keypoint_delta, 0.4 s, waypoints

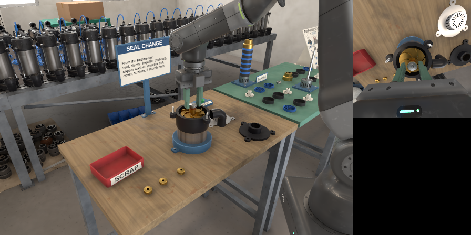R 53 372 769, 0 100 0, 91 0 42, 35. Camera 534, 0 49 87, 100 1 0

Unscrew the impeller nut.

R500499500502501549498501449
